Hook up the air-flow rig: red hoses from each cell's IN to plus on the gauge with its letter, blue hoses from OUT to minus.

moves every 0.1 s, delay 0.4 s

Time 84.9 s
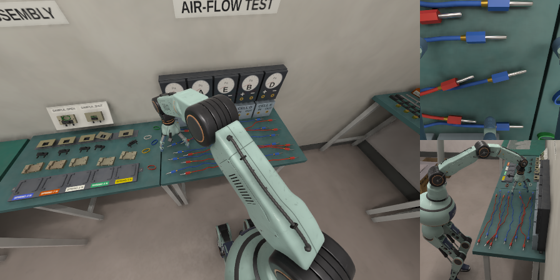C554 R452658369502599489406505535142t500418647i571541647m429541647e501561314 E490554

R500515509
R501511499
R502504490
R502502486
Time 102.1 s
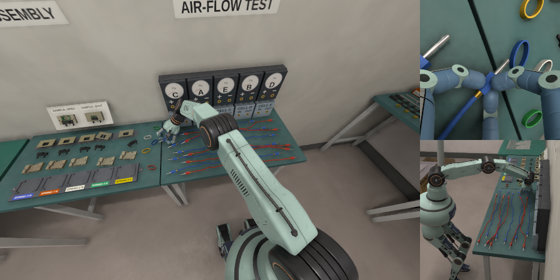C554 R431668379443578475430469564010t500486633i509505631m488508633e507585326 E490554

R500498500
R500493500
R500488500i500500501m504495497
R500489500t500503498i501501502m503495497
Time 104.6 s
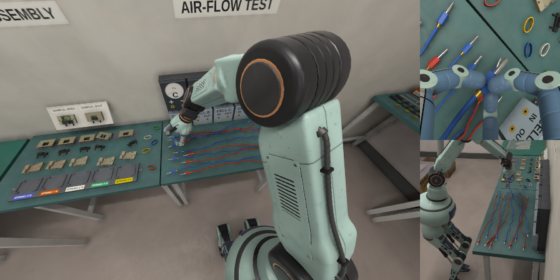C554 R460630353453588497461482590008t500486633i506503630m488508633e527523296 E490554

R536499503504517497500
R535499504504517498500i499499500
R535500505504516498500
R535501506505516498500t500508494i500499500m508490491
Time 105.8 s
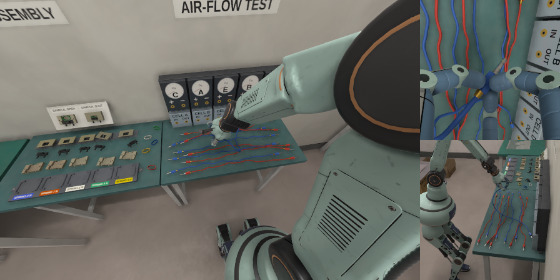C554 R507629358475588540529467590009t500485633i508504632m488508633e543510278 E490554

R525529532505515501500
R519533536506513501500
R514534538506511501500
R510532540506510501500
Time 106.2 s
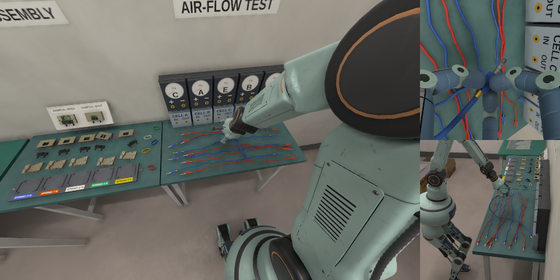C554 R522634366487585551550461577009t500485633i507504632m488508633e543512283 E490554

R507529541507509502500
R502522538508506502500
R498516535507504501500
R496510529506502501500
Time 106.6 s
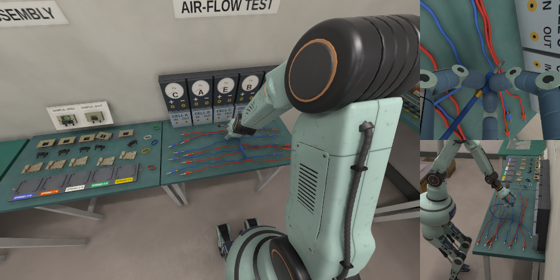C554 R531647381497581559565457563009t500485633i507504632m488507633e542522300 E490554

R496506522504500501500
R497504512t500508494i500500499m508490492
R499501504501500500500t500507495i500501500m507491493
R499500500m507492493
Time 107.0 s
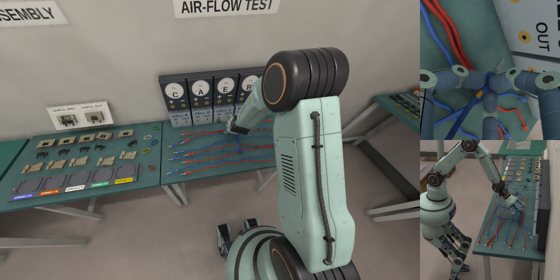C554 R533657398501575566572453551009t500485633i507504632m488507633e540535314 E490554

hold
hold
hold
hold
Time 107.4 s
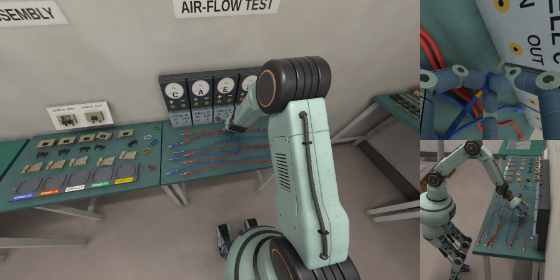C554 R532659404501572569573452549009t500485633i507504632m488507633e539539317 E490554

hold
hold
hold
Ri500499500
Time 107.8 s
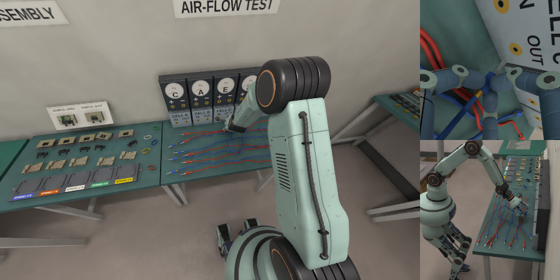C554 R532659404501572569573452549009t500485633i508505632m488507633e539539317 E490554

hold
hold
hold
R499500503501500501500
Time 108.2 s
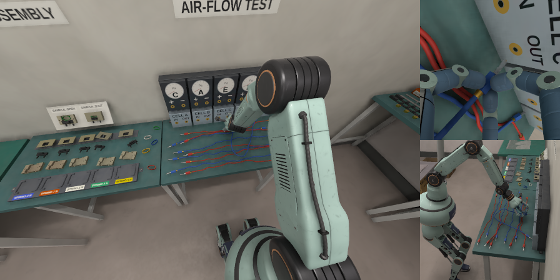C554 R532659404501572569573452549009t500485633i508505632m488507633e539539317 E490554

R499501506501501503500
R499501508501501504500
R499501508501501503500
R498501507501501503500
R498501507501501503500
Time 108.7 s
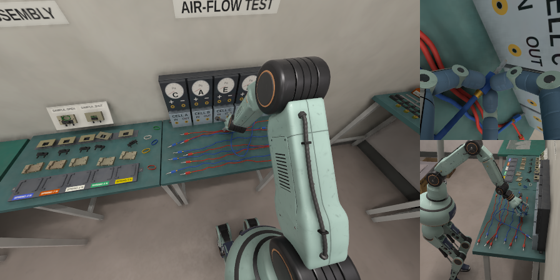C554 R532659405500572570573452549009t500485633i508504632m488507633e539539317 E490554

R499500506
R499500505
R499500505
R499500505501500500500
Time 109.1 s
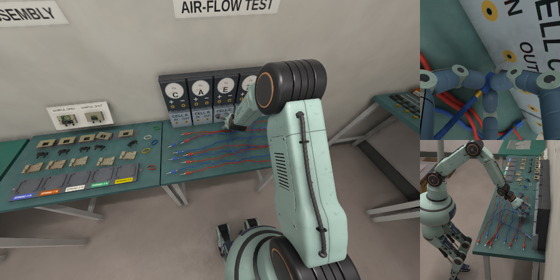C554 R531659409498571571576455547009t500485633i508504632m488507633e540541319 E490554

R500500505507499500500
R499500503513498499500
R499500502516497500500t500505497i497499497m505494496
R499499502517497501500t500504497m504495496
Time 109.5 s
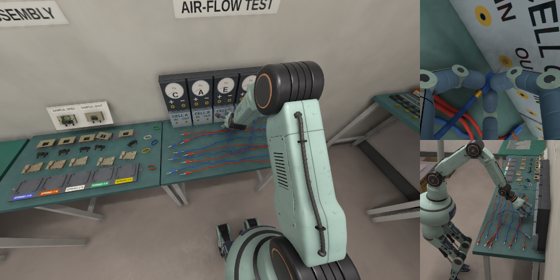C554 R531659411498571571577456546009t500485633i508504632m488507633e540542320 E490554

R500499503518496502500m505495496
R500500503517496503500t500506496
R500503503510497503500t500507496i499499499m507494495
R500505502i498499499
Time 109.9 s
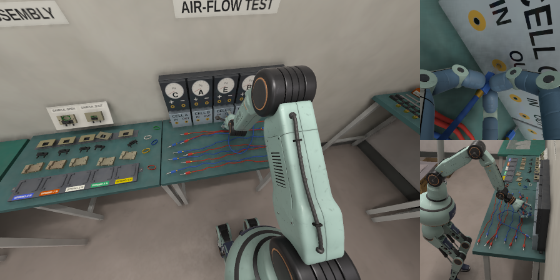C554 R531659413496556582576448540009t500485633i507504631m488508633e539546322 E490554

Rt500508495i497498498m508492494
Rt500508495m509491493
Rt500509494i497498497m510491492
hold
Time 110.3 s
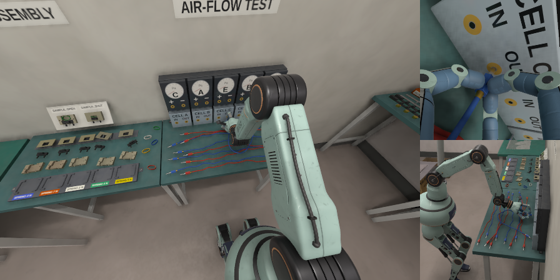C554 R531659414490540591576444533008t500485633i505503629m487508633e540552326 E490554

Rt500508495i498499498m509491493
R501502500502500500500t500507496i499500500m507492495
R501504498503500501500t500506496i501500501m506493495
R502504496502499502500t500505497i503501502m504494496
R503503493502499502500t500504497i503501502m503495497
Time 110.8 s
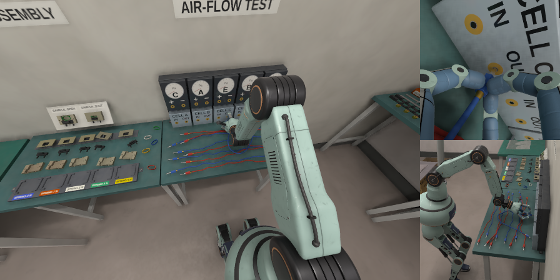C554 R531659414490540591576444533007t500485633i504502628m487508633e540553327 E490554

R504503490502499501500
R504503488502499501500i499500500m503494497
R503502492i499500500m504494497
Rt500502499i499500500m502498499
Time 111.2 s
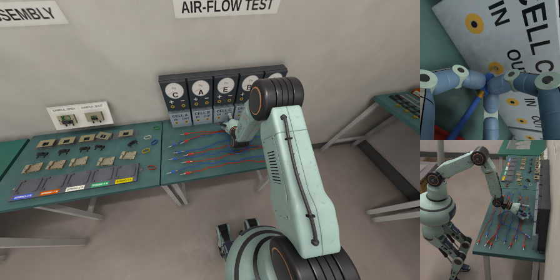C554 R531660413489536592577444531008t500486633i505503629m488509633e541555327 E490554

hold
Rm502499499
R501500499t500503498i498498498m503499498
R501500496498501499500t500505497i495497495m506497496
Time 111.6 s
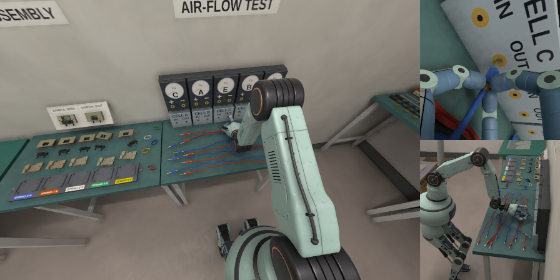C554 R532661409487534593577444531008t500486632i508504631m488506632e541556328 E490554

R501500493496501498500i495496495
R501499493493502496500
R501498496490503494500
R500498498488503493500i495498498m508497495
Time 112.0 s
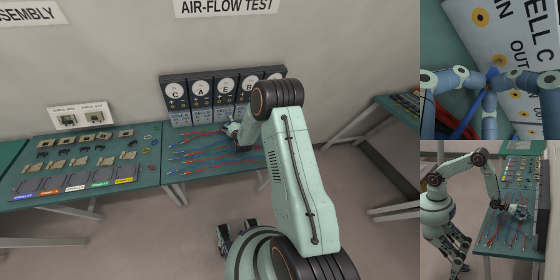C554 R532661409487534593577444531008t500486632i508504631m488506633e542556328 E490554

R499497498486503493500t500506497m508496495
R499496498484503494500
R499495499485503496500t500506496i494497497m509496494
R499495499487502498500t500507495i493496496m511495493
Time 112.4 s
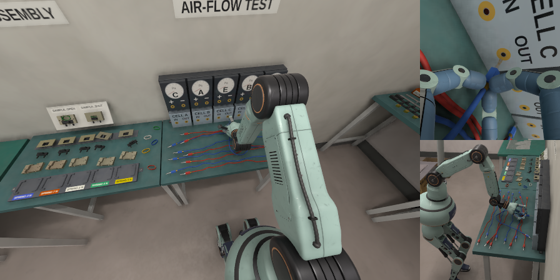C554 R533661407492543590575443534007t500486633i507504630m488506633e540551325 E490554

R499496500488502500500t500507496i494497497m510495494
R499497500491501501500t500506496i495497497m509496494
R499497500494500501500
Ri494497497
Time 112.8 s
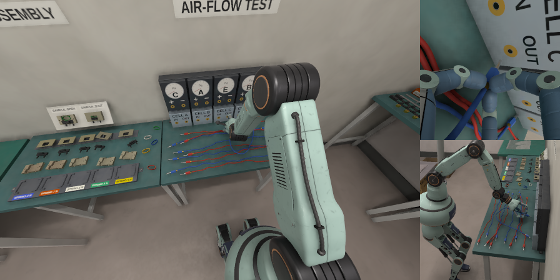C554 R532660405500561579572445543007t500487633i507504630m488506633e539543320 E490554

hold
hold
R500500500501500499500
R501502500506498497500
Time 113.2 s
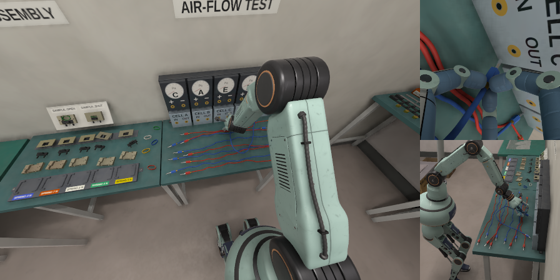C554 R532658405500572570573452549007t500487633i507504631m488506633e539539317 E490554

R501504500511495495500
R501505500514494495500
R500504501515494496500
R500503502515494498500t500507495i493496496m510495493
